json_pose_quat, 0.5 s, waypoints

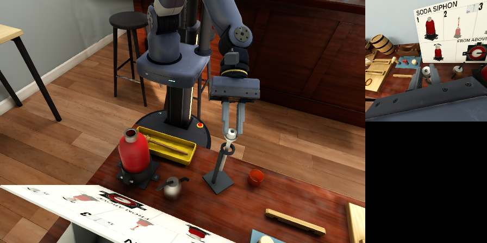R 533 397 230, 79 25 -56, 31 -95 0, 21. Camera 893 398 590, -67 -23 -71, -36 93 4
{"arm": {"position": [0.533, 0.397, 0.230], "rotation": [0.072, -0.872, -0.139, -0.464], "gripper": 0.021}}

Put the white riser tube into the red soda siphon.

{"arm": {"position": [0.535, 0.381, 0.360], "rotation": [0.067, -0.875, -0.131, -0.461], "gripper": 0.000}}
